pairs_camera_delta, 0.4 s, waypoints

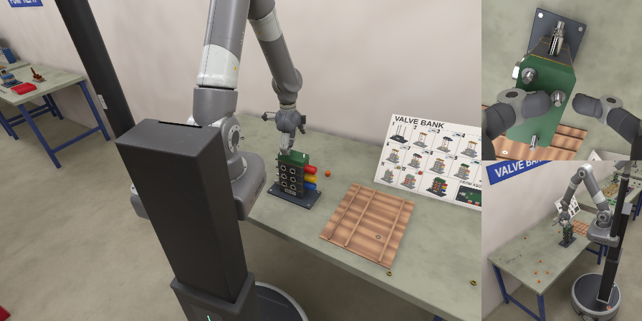R 194 -47 1140, 13 80 59, 38 -59 72, 20, tips 0 -23 158, 30 121 160, 0 21 161, -30 124 158. Base. Camera 860, -12 -80 -59

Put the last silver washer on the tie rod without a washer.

position x=+15 y=-19 z=-40 rotation rx=-0.2 ry=-0.1 rz=+0.3 grip=+14 thumb thumb_x=+0 thumb_y=-7 thumb_z=+0 index index_x=+0 index_y=+4 index_z=-4 middle middle_x=+0 middle_y=+7 middle_z=+0 ring ring_x=+0 ring_y=+1 ring_z=-1 | base forward=+0 left=+0 turn_left=+0.0
